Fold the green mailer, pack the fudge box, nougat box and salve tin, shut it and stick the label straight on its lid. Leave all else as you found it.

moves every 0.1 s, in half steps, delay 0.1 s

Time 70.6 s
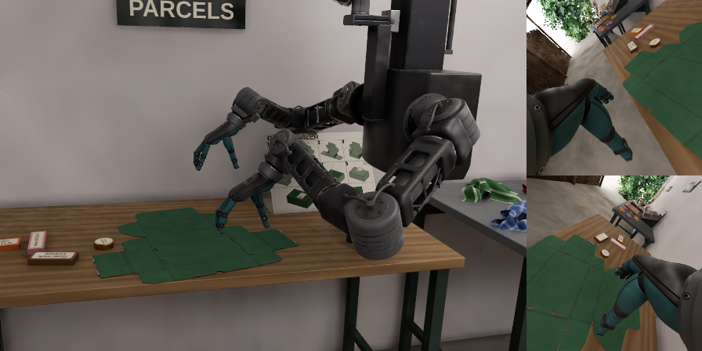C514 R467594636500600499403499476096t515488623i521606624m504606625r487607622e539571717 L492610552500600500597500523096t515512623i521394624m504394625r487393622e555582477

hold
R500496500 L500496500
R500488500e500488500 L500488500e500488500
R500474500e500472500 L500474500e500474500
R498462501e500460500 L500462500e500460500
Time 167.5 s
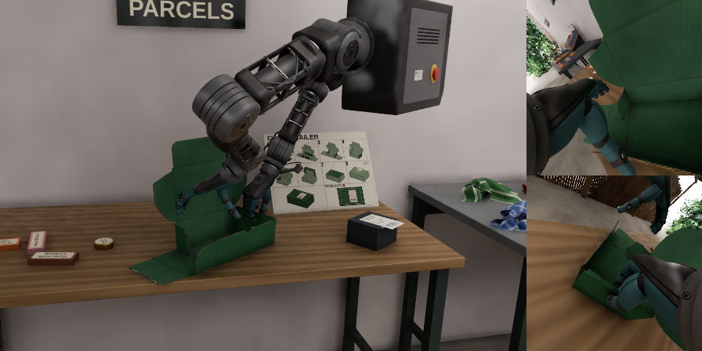C514 R499632628495600507433502426001t516536623i516562625m507544568r490541561e557524698 L467616585498599511598504480096t515532611i521375611m504374612r487374609e484531491

Rt502517494i503480493r500500499
Rt502518493i504479492 Lt500499500i500501500
Rt502519492i504479491m500500499r500501499 Lt500496503i498504504m500511504r500505502
Rt502521491i504477490 Lt502491507i496510508m500548502r500531508
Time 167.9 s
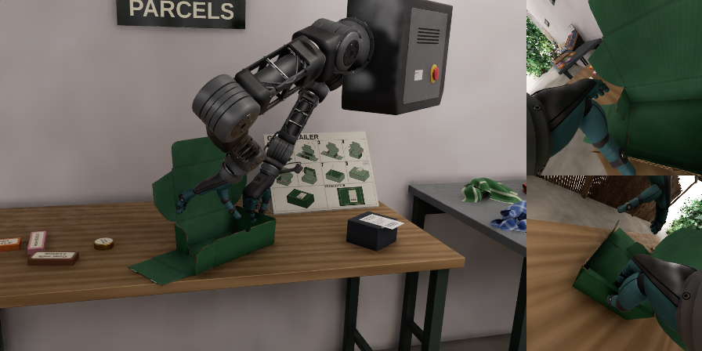C514 R499632628495600507433502426000t516538623i516560625m507544567r490541560e557524698 L467616585498599511598504480096t515532611i521375611m504374612r487374609e484531491

Rt502522491i503475489r500501499 Lt501485510i495517511m501574479r501574490
Lt501484509i496516509m502565464r502577462
Rt501524489i502473487m500500499r500500499 Lt499488506m502535462r502551451
Lm501511479r502516466
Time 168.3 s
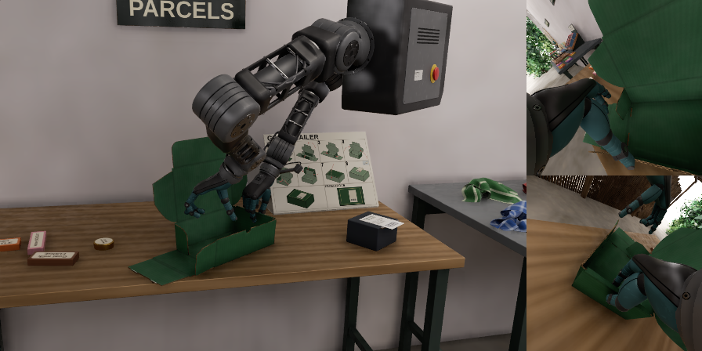C514 R499632628495600507433502426000t517538623i518560625m507544566r490542559e557524699 L467616585498599511598504480086t516519620i516390622m505445596r488444601e484531491

Rt503526488i505472486
Lm500501497r501500496
Rt504528487i506470485m500501499r500500499 L502500506503504497500t500491502i500515502
Rt504529486i506470484 L504500513509512495500t500488502i500517502r500500499
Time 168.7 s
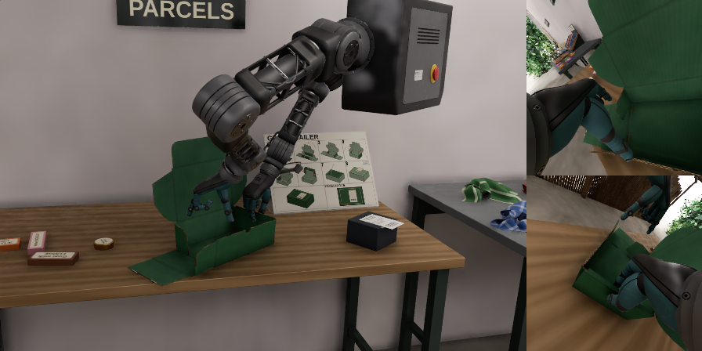C514 R499632628495600507433502426000t516538623i516559625m507544565r490542558e557524698 L467616585498599511598504480072t515512623i515394624m506456575r490460567e484531491

Rt504529485i506469483 L507502521514518491500t500489501i500515501
Rt505530484i507468482m500500499r500501499 L508504523518520490500t500489500i500511500
Rt505531484i507467482 L508502525518520490500t500491500i500511500
Ri507466481m500500499 L508502525518520490500t500490500i500511500
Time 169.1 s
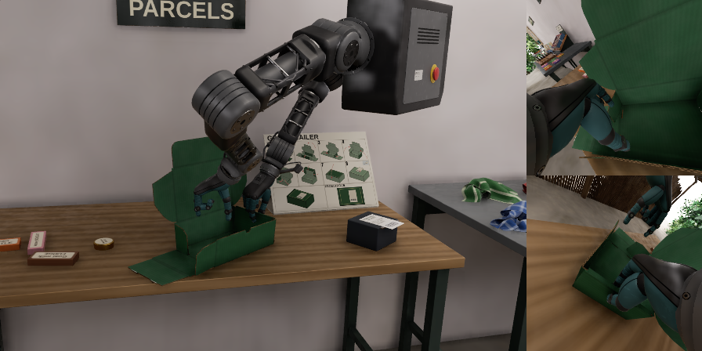C514 R499632628495600507433502426000t516539623i516559625m507545564r490542557e557524698 L469616589505598519595501469049t515499625i515413626m506456574r490460566e484529490

L508502525517520488500t500490500i500510500
L508504525517520488500t500491500i500505500
L508504525518522490500t500491500i500504500
Rt504532483i507467481m500500499r500500499 L508504525518522490500t500500499i500504499
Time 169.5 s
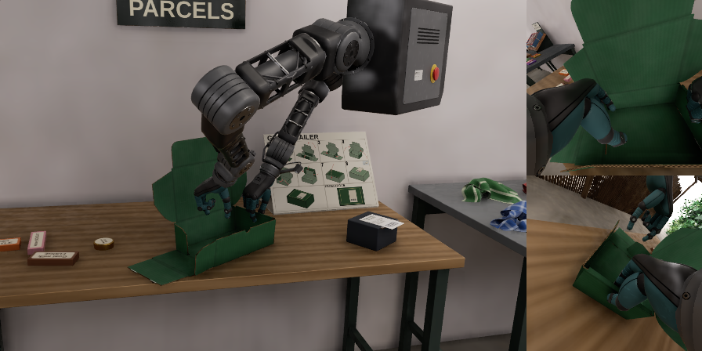C514 R499632628495600507433502426000t517540623i516557624m507545563r490543556e557524698 L471617595516594529590498456031t515487625i515425626m506456574r490460566e484527489

L508506525518520490500t500490498i501515497m500500498r500500498
L509510527518520490500t500499500i500501500m501500500r500500499
L509516528518520490500t501486498i501510498m500500499r500500498
L511524528516518491500t500500501i499492501m500500501r500500501
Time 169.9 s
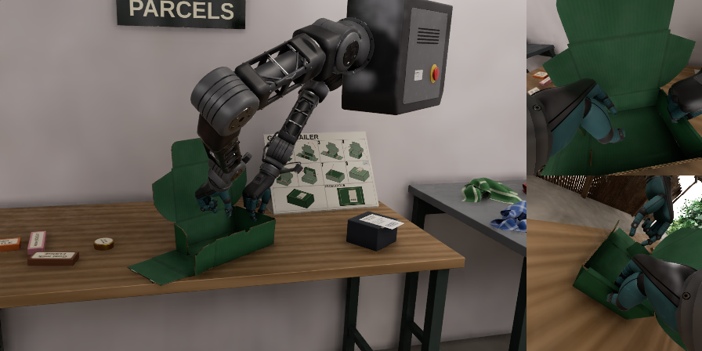C514 R499632628495600507433502426000t516540623i516558624m507545562r490543555e557524698 L474618600528588538582499443019t515480624i516435624m506456573r490460565e484528490

L513534525514514491500
L511540520508510493500
L509544514
L508544510
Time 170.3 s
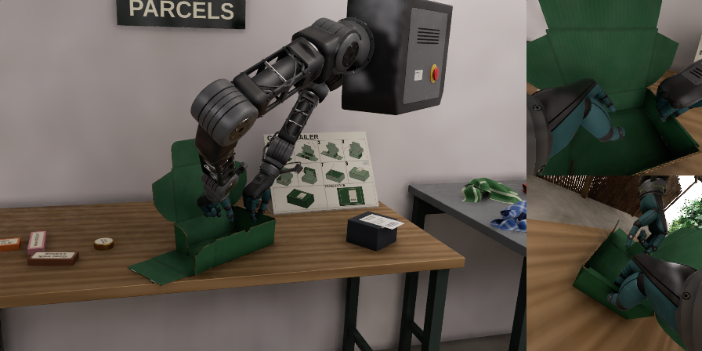C514 R499632628495600507433502426000t516540623i516558624m507545562r490543555e557524698 L476623605536583542576500435021t515478624i515428625m506457574r490460566e483534494

L509546508
L509544508
L508544510
L508544510
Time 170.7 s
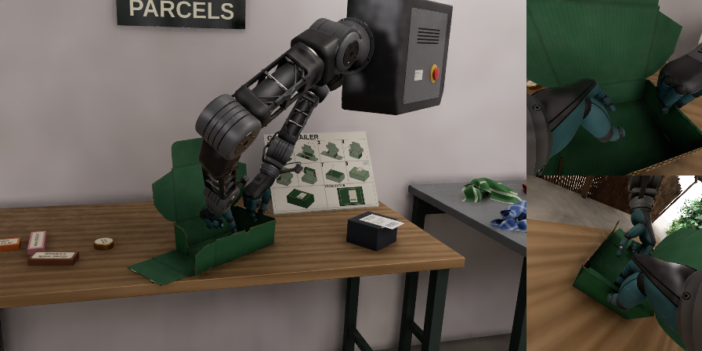C514 R499632628495600507433502426000t516540623i516558624m507545562r490543555e557524698 L478633608538582542575500434022t515479625i515427625m506456574r490460566e485542498

L506538506
L505522503
hold
hold
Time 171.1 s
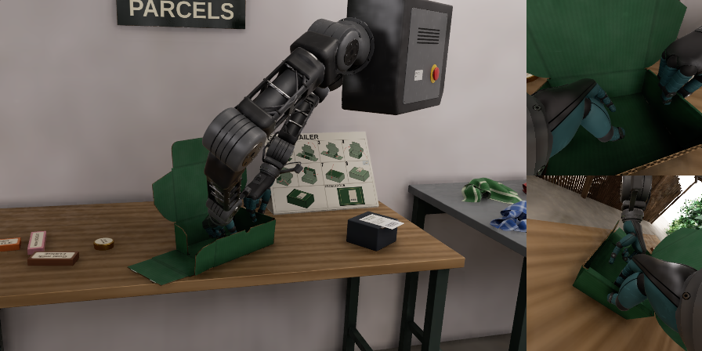C514 R499632628495600507433502426000t516540623i516558624m507545562r490543555e557524698 L480641609538582542575500434022t515479625i515427625m506456574r490460566e488548500

hold
R499510498503502497500t504528486i506469484
R499518496506502494500t503521491i505476489
R499524496t502516493i503481492e488512483
R501530497t501514495i503485494e504526492 L499500498
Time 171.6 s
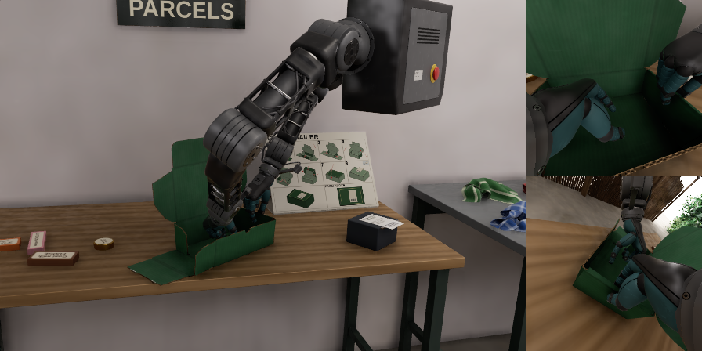C514 R498633628497600509432504427000t516539623i516557624m507545562r490543555e555524697 L480641610538582542575500434022t515479625i515427625m506456574r490460566e488548500

R504534501t500514495i502490496e509532495
R505530503t500512496i501492497e509530495
R505528503t501511497i501493498e512530498
R508532504t501511497i501495499e512530498
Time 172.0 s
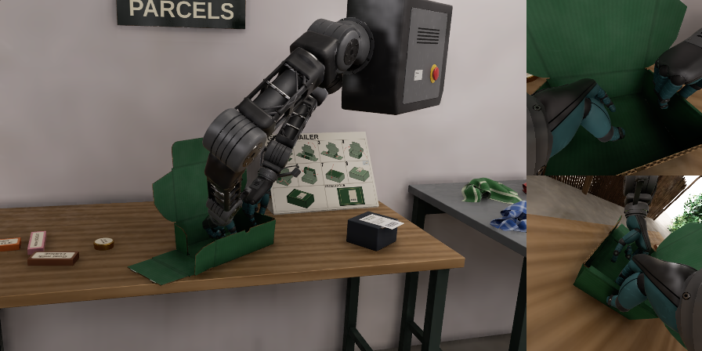C514 R498636627497600509432505427000t516535624i517554623m507545560r490543555e556527696 L479641610538583542575500434022t515479625i515427625m506456574r490460566e488548500

R508534506t501511497e511532496
R510536505i500497499e513532496
R511540507t500512497i500498499e515534495
R513542506e513534494
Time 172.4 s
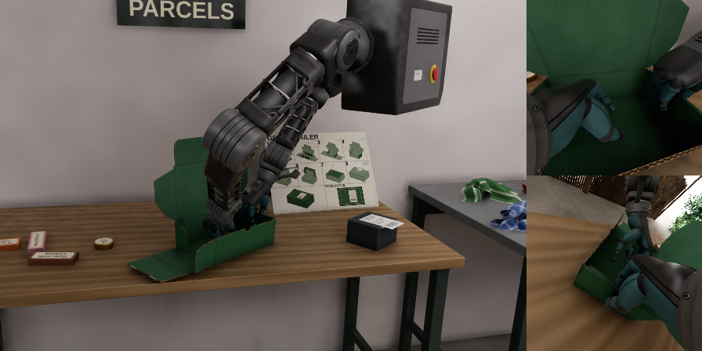C514 R497637627497599510432505427001t516532625i517552623m507544557r490543555e558530696 L479641610537583542575500434022t515479625i515427625m506456574r490460566e488548500

R513540506t500512497i500499500e511530494
Re509524495
hold
Lt498500500
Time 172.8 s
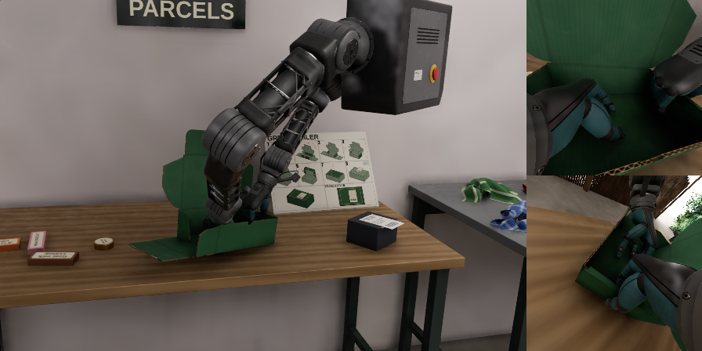C514 R498640627498599511432507427003t514531625i517552623m507545561r490544554e558533695 L479640610538583542575500434022t516479625i515427625m506456574r490460566e488548501

R509518503
R509526503 Li499500501
R509534503e516532497 Lt498500499
R509534503e516532497
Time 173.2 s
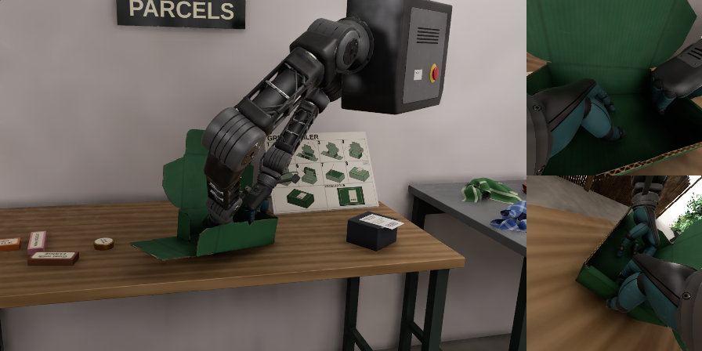C514 R497641627498599511433507426003t514530625i517552623m507545562r490543553e558533695 L479640610538583542575500434022t516479625i515427625m506457574r490460566e488547501

R512530504e515526499 Lt498500499
Re513520500 L503506495500500500500
Lt500501500
R510522505 L503504497
R510510505e522520510
